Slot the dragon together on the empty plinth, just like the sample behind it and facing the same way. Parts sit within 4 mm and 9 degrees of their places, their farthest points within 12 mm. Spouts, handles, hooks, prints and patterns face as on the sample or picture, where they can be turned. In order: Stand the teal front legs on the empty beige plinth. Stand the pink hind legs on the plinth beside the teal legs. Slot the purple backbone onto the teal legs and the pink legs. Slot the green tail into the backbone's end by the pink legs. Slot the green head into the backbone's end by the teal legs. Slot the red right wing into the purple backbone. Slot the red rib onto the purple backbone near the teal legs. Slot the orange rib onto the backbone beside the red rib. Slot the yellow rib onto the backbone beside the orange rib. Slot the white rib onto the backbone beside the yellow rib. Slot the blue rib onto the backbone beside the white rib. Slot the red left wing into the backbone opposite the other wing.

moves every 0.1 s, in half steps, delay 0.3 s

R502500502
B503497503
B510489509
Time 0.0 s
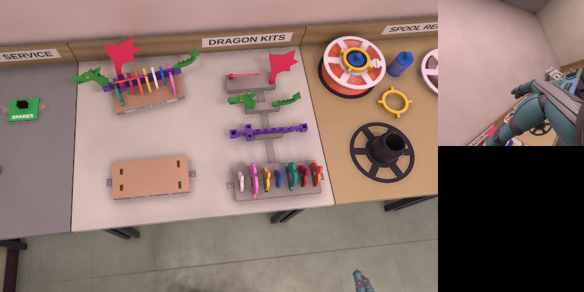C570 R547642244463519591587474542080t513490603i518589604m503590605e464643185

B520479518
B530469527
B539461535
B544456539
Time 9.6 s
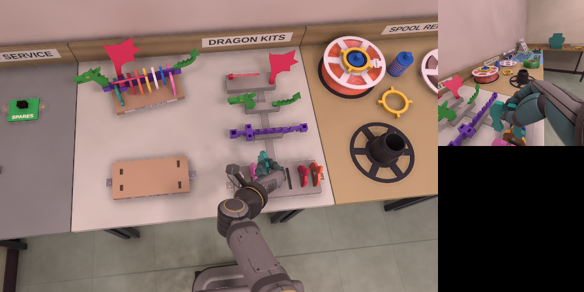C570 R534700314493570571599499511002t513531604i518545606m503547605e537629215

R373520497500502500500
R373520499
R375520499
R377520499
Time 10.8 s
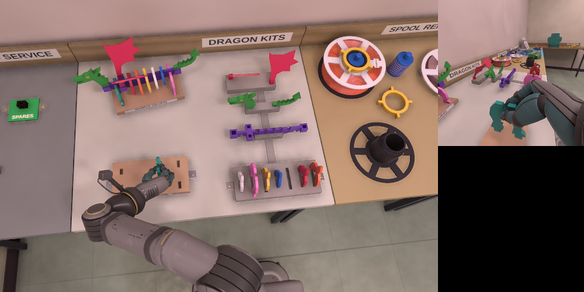C570 R467710313495570571599498510002t513531604i518545606m503547605e509646248

R405528500
R432534500
R462534501
R486530500
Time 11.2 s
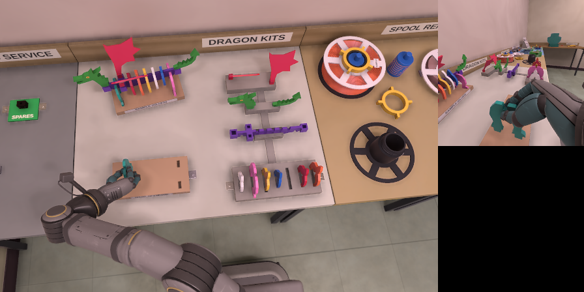C570 R445714312495570571600497509002t513531604i518545606m503547605e493662250

R498518500
hold
hold
hold
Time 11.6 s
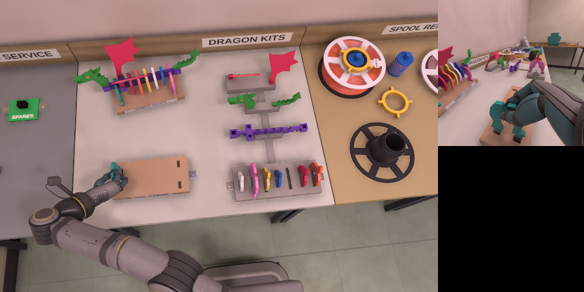C570 R436721312495570572600497510002t513531604i518545606m503547605e485676248

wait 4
R502498500
hold
hold
R502500502500504502500
R502500504500508504500
R502502504500508504500
R502502504500508504500
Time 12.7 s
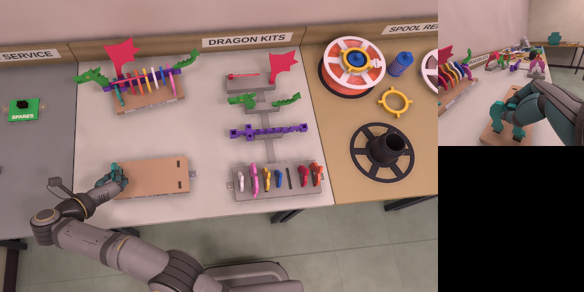C570 R436721312495569572599497510002t513531604i518545606m503547605e485676248

R502504502
R502506502
R500508500
R500508500
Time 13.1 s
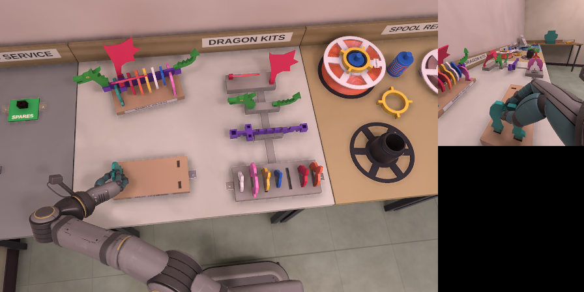C570 R436722313497569572600499505002t513531604i518545606m503547605e484679248

R502506500
Rm501495498
hold
hold
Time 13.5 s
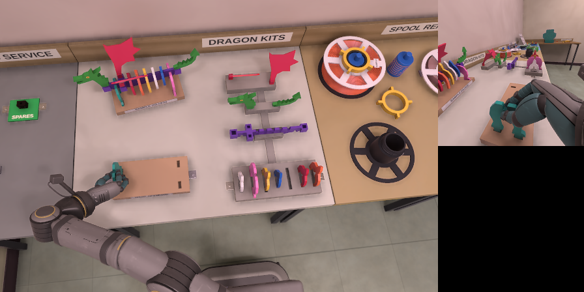C570 R436723313497569572600500504002t513531604i518545606m503547605e483680248

R502506502
R502514502
R502518502
R502518500
R502514500
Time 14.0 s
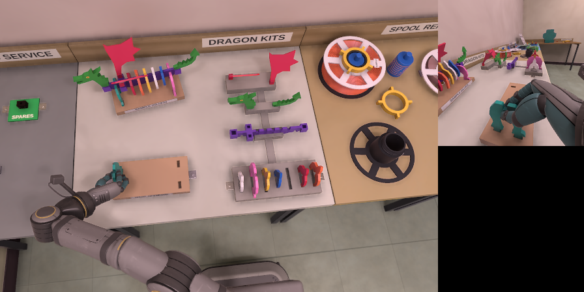C570 R436723313497569572600500504002t513531604i518545606m504546605e483680248

hold
hold
hold
R500502502t500510497i499492497m500496499
